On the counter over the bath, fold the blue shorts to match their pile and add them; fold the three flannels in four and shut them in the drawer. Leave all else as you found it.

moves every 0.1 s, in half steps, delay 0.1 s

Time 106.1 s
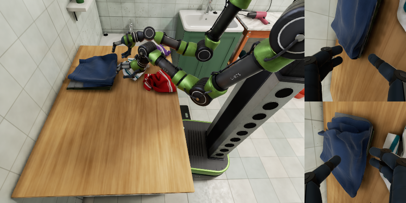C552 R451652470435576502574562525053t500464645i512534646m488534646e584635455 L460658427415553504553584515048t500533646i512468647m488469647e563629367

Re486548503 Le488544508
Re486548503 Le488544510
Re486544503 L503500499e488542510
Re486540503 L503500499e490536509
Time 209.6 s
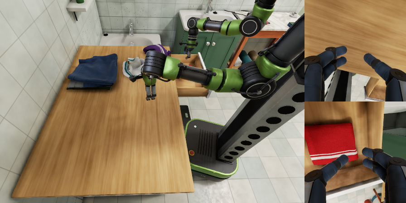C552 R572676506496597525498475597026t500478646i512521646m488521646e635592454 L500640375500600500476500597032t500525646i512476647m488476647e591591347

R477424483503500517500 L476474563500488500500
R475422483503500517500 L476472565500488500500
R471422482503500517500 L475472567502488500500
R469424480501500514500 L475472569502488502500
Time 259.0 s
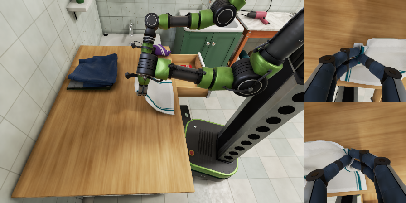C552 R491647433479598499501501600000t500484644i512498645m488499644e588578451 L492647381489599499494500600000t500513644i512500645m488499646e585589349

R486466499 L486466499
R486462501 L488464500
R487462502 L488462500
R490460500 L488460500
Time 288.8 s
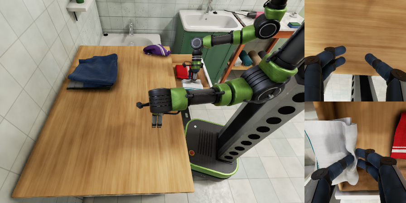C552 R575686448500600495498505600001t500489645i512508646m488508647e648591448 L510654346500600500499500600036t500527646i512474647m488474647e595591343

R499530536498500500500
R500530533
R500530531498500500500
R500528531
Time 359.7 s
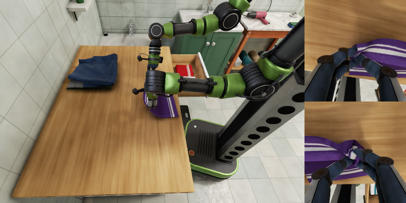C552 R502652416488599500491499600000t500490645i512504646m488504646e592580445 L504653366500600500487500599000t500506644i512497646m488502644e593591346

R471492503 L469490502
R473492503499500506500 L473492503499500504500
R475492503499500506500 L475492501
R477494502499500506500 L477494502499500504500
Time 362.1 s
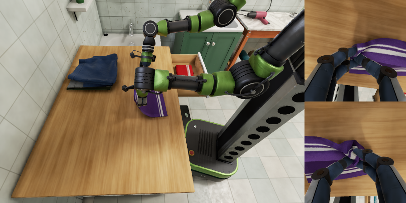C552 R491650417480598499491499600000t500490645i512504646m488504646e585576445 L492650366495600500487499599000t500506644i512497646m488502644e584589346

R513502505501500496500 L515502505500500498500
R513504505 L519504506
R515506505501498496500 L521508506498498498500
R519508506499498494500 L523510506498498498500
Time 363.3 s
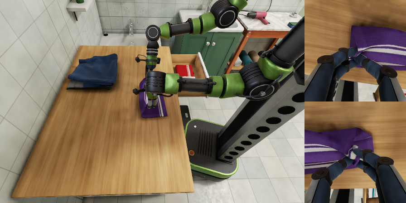C552 R501657420490600500490499600000t500490645i512504646m488504646e588578446 L505657369498600500485500599000t500506644i512497646m488502644e593591346

R533534508500500492500 L541534508
R533534506501500492500 L539534507500498500500
R533532506501500494500 L537534507
R531530506501500494500 L535530507500498500500
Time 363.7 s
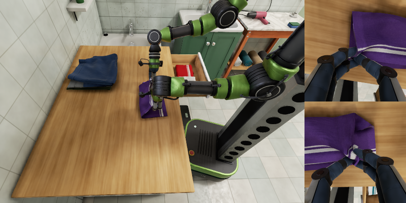C552 R507663421495600500490500600000t500490645i512504646m488504646e589578446 L511663370500600500484500599000t500506644i512497646m488502644e599592346

R528528505 L533528506
R526526505499502496500 L532526504
R526524505 L528524503500498500500
R524522504 L526522503
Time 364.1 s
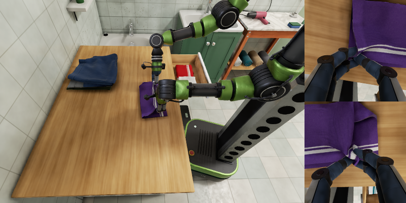C552 R511668421498600500491500600000t500490645i512504646m488504646e590579447 L516668371500600500483500599000t500506644i512497646m488502644e603592346

R520520504500500498500 L522520504
R516516503 L520518504
R514514503500502498500 L518516503
R512512502 L516512501
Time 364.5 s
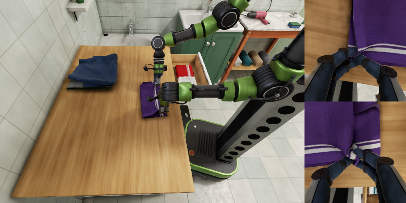C552 R514672422499600500491500600000t500490645i512504646m488504646e591580447 L520672372500600500483500598000t500506644i512497646m488502644e606592345

R512510502 L512510500
hold
R506502501
hold
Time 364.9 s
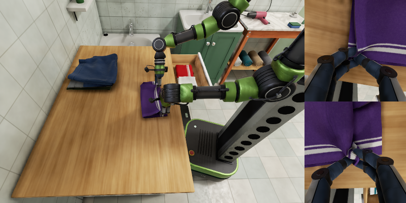C552 R516674422500600500492500600000t500490645i512504646m488504646e592580447 L522674372500600500483500598000t500506644i512497646m488502644e607592345

L502498500500498500500
hold
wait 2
R504500501 L504500501
R506502501 L506502501
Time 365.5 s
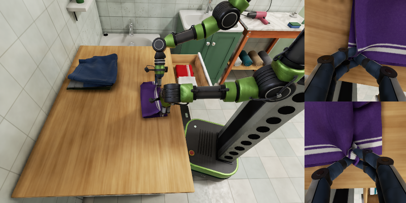C552 R516674422500600500492500600000t500490645i512504646m488504646e592580447 L522674372500600500482500598000t500506644i512497646m488502644e607592345

R510506500 L510502502
R510508500 L512502502
R510508500 L510502500
R508506501 L510502500
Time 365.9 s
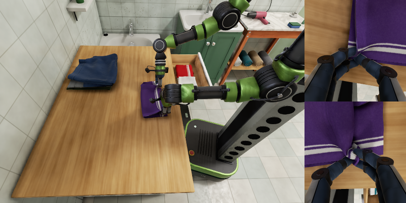C552 R517675422500600500492500600000t500490645i512504646m488504646e592580447 L523674372500600500482500598000t500506644i512497646m488502644e608592345

R508504501
hold
hold
hold
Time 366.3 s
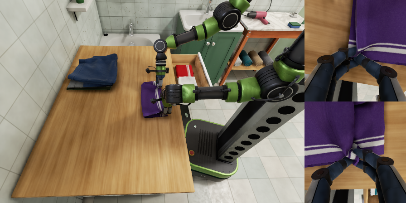C552 R517676422500600500492500600000t500490645i512504646m488504646e593581447 L524675372500600500482500598000t500506644i512497646m488502644e609592345

L502500500
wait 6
R502502500
hold
R502500500
hold
hold
hold
Rt500523488i500484492m500484492
R503500505t500509495i500498497m500498497
R503500507t500487499i500518500m500518500
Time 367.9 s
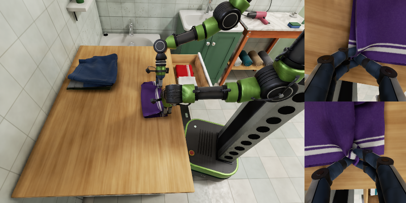C552 R517676422500600500492500600000t500490645i512504646m488504646e593581447 L524675372500600500482500598000t500506644i512497646m488502644e609592345

R502500509t500474500i500525500m500525500
R500500508t500472501i500524501m500524501
R500500508t500480500i500528500m500521500
R500498508t500488500i500514500m500512500
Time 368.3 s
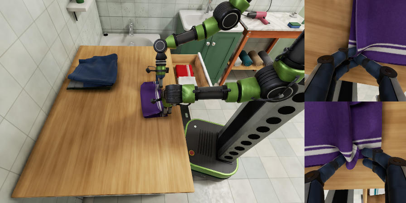C552 R517676423500600500492500600038t500469645i512524646m488525647e593581447 L524675372500600500482500598000t500506644i512497646m488502644e609592345

R500498508i500506500m500506500
R502498509i500499501
R502500509t500499500
Rt500501500i500498500
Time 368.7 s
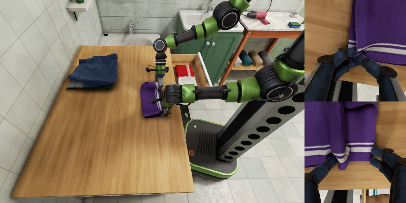C552 R517676424500600500492500600062t500458645i512537646m488536647e593580448 L524675372500600500482500598000t500506644i512497646m488502644e609592345

R500502508t500502500
R500502508t500503500
R500502508t500504500
R502502509t500501500
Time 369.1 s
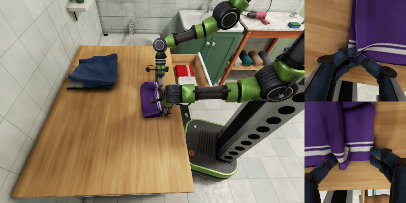C552 R517676426500600500492500600060t500459645i512536647m488536647e592580448 L524675372500600500482500598000t500506644i512497646m488502644e609592345

R502500509t500505500i500496500m500496500
R502500509t500509499i500492499m500492499
R502500509t500511499i500492499m500491499
R500502508i500493499m500493499
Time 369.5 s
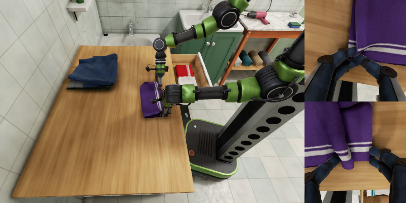C552 R517676427500600500492500600052t500463645i512532646m488533647e592580449 L524675372500600500482500598000t500506644i512497646m488502644e609592345

R500500508t500504500i500496500
R500500508
Rt500501500
hold
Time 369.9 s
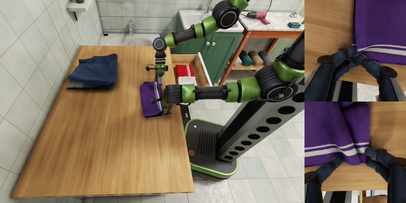C552 R517677428500600500492500600041t500468645i512526646m488526646e592580449 L524675372500600500482500598000t500506644i512497646m488502644e609592345

Rt500501500
Ri500501501m500500501
hold
Rt500501500
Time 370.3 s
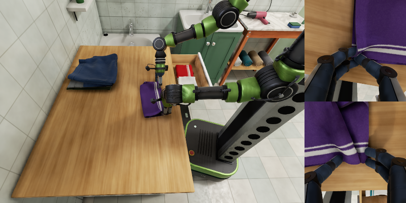C552 R517677429500600500492500600042t500467645i512526646m488526646e592580449 L524675372500600500482500598000t500506644i512497646m488502644e609592345

hold
R504498501 Lt500484491i500514492m500507495
R504494503 L503498496t500499498i500499498m500493500
R503488505 L503498494t500514501i500489499m500484501
R503482505 L504498491t500518502i500481501m500479503
R501476504 L504498489t500520502i500480501m500481503
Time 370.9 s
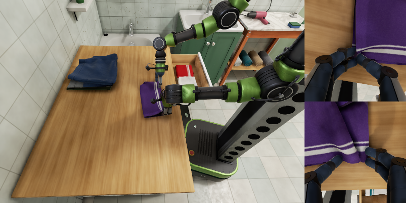C552 R517676429500600500492500600042t500467645i512527647m488526647e593581449 L524675371500600500482500598000t500509643i512493646m488496644e609592345

R502470502 L505498487t500510501i500487501
R502466502t500495500i500509500m500510500 L505496487t500503500i500495500m500494500
R502466500 L505496485
R501462496m500508500 L505494485
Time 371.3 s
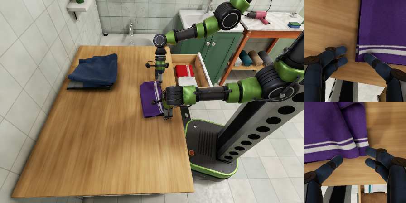C552 R517671429500600500492500600044t500467645i512528647m488528647e595582450 L524675369500600500482500598033t500526645i512476647m488478647e609592345

R496458489 L505492483
R496456479 L503488482
R493456470 L503482482
R491462464 L504476480
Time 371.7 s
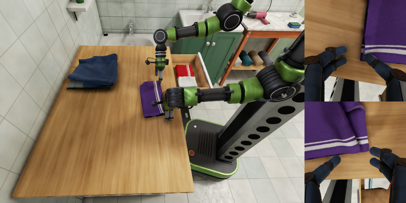C552 R516665428500600500492500600055t500463645i512535647m488535647e598583449 L525674366500600500482500598032t500525645i512476647m488476646e610592345

R489470459 L503474482
R487480459 L502470480
R490490457500498500500 L499466475
R490496457 L498462469
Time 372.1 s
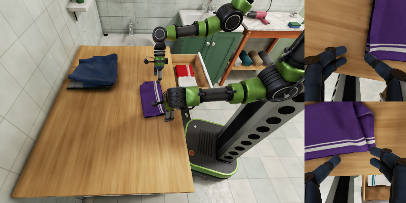C552 R514659421500600500492500600055t500463645i512535647m488535647e596582447 L525670363500600500482500598032t500525645i512476647m488476646e612592345

R490498457500496500500 L497460463
R492500458 L494462458498502500500
R490498457500496502500 L490462453498506500500
R492498458 L487464451500508500500
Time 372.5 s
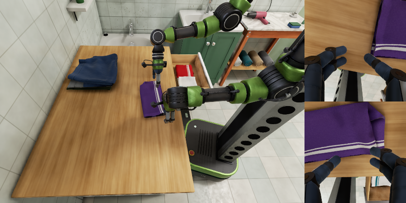C552 R512659414500600500490500600055t500463645i512535647m488535647e593580444 L524663357500600500482500598032t500525645i512476647m488476646e612592346

R491498460500498500500 L484466446500510500500
R491498460500498500500 L482470446500510500500
R494498464 L480474445498510500500
R496498467500498500500 L479478447498510500500
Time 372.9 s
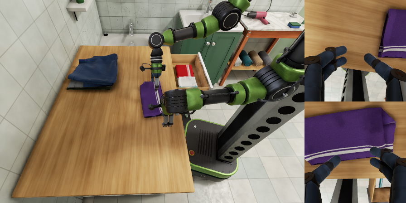C552 R510659407500600500489500599055t500463645i512535647m488535647e589578441 L521657348500600500487500599032t500525645i512476647m488476646e608592345

R495498471 L479480451
R496498477500498500500 L483484458500506500500
R497498483 L486488465500506500500
R500498490 L490494476
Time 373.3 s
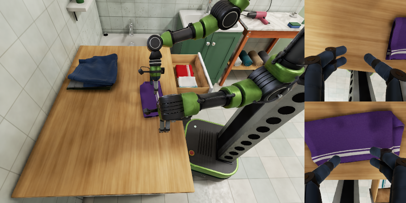C552 R508659401500600501488499599055t500463645i512535647m488535647e586576438 L517654339500600500492500600032t500525645i512476647m488476646e602592344

hold
R502498498
hold
hold
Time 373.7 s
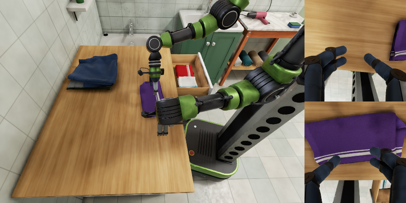C552 R508659400500600501487499599055t500463645i512535647m488535647e585575438 L515654336500600500494500600032t500525645i512476647m488476646e599592343

hold
R502504502e498504500 L502504500
R502518502e498518500 L502516500e498518500
R504532503e498534500 L502532500e498534500
R504540501e498542500 L502540502e498542500
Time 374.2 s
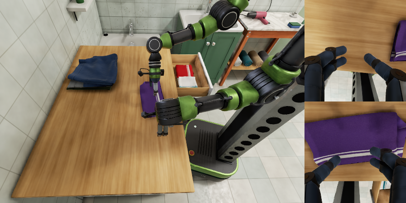C552 R508661400500600501487499599055t500463645i512535647m488535647e585576437 L515655336500600500494500600032t500525645i512476647m488476646e599593343

R502534500e498538500 L502536502e498538500
R502520500
hold
hold
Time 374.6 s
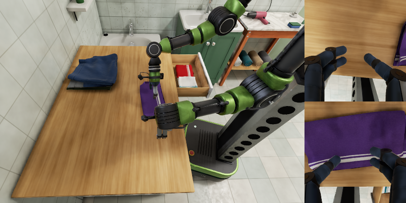C552 R508666400500600501487499599055t500463645i512535647m488535647e585582437 L515661336500600500494500600032t500525645i512476647m488476646e599599343

Ri500499500m500499500
R504502503t500509500i500495500m500495500
R502506502t500510500
R499512504500498500500t500505500i500495500m500495500
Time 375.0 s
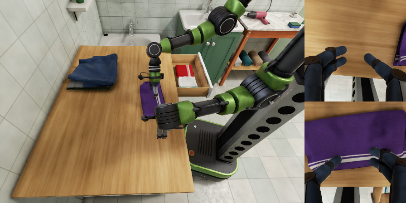C552 R508667400500600501487499599049t500467645i512533647m488533647e585582437 L515661336500600500494500600032t500525645i512476647m488476646e599599343

R499516504t500504500i500495500m500495500
R499520504502496502500i500495500m500495500
R501522504t500505499i500496499m500496499
R501520504t500501500i500498500m500498500
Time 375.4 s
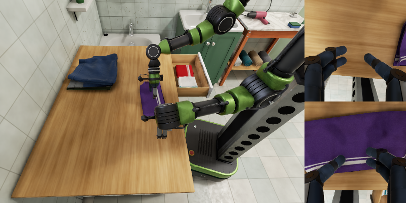C552 R508670400500600501486499599037t500473645i512527647m488527647e583581437 L515661336500600500494500600032t500525645i512476647m488476646e599599343

R501518504500498500500
R499516504500498500500
R502512502
R502506502
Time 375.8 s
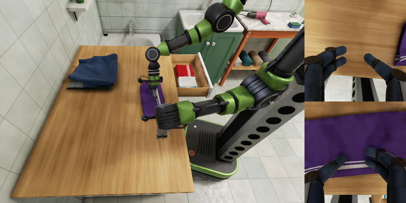C552 R507674401500600502485498599035t500474645i512526647m488526647e580578436 L515661336500600500494500600032t500525645i512476647m488476646e599599343

hold
hold
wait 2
R502502500
hold
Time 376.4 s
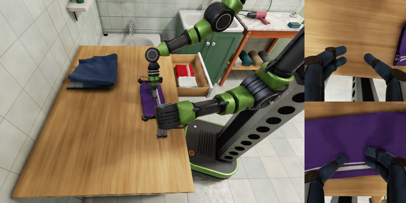C552 R507674401500600502485498599035t500474645i512526647m488526647e579578436 L515661336500600500494500600032t500525645i512476647m488476646e599599343

R502504500
R504504503
R504504503
R504504503
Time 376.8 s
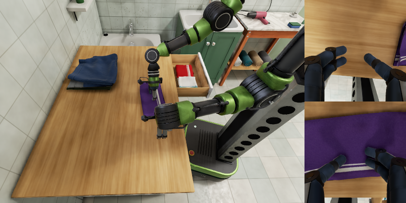C552 R507675401500600502485498599035t500474645i512526647m488526647e578576436 L515661336500600500494500600032t500525645i512476647m488476646e599599343

hold
R504504501
hold
Rt500499501
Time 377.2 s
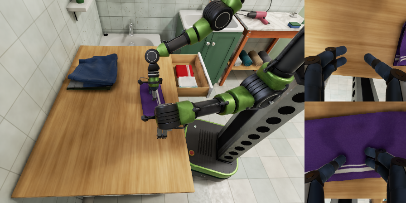C552 R507676401500600502485498599035t500474645i512526647m488526647e577576436 L515661336500600500494500600032t500525645i512476647m488476646e599599343

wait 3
Rt500504500i500496500m500496500
Rt500505500i500495500m500495500
Rt500506500i500495500m500495500
Rt500506500i500495500m500495500
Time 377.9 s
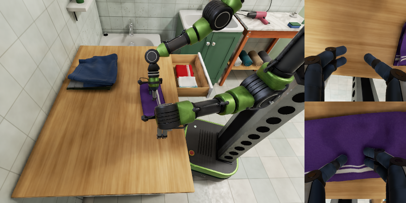C552 R507676401500600502485498599029t500477646i512523647m488523647e577575436 L515661336500600500494500600032t500525645i512476647m488476646e599599343

R504502503t500506500i500495500m500495500
Rt500506500i500495500m500495500
R504500503t500506500i500495500m500495500
Rt500506500i500495500m500495500
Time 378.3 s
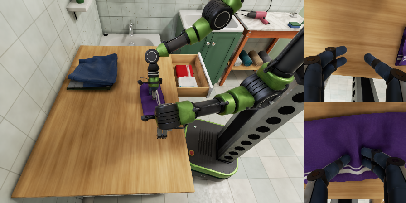C552 R507676401499600502485498599019t500483646i512518647m488518647e576575436 L515661336500600500494500600032t500525645i512476647m488476646e599599343

Rt500506500i500494500m500495500
Rt500506500i500494500m500494500
Rt500507499i500494499
Rt500502498i500493499m500493499
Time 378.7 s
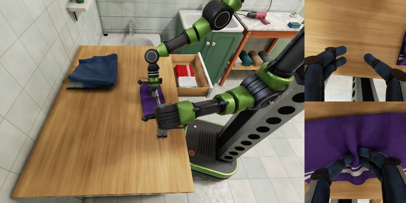C552 R507676401499600502485498599010t500487647i512514647m488515647e576575436 L515661336500600500494500600032t500525645i512476647m488476646e599599343

Rt500502498i500493499m500493499
Rm500498499
Rt500502499i500496499
Rt500511496i500493497m500492497
Rt500519491i500486494m500485494
Rt500525487i500481491m500480491
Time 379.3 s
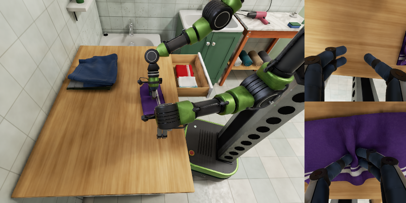C552 R507676401499600502485498599007t500487646i512510647m488512647e576575436 L515661336500600500494500600032t500525645i512476647m488476646e599599343

Ri500483492
Rm500484493
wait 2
R504496501e496492499 L504494501
R504482501e496478499 L504480501e500482500
R504466501e496462499 L502466500e498466500
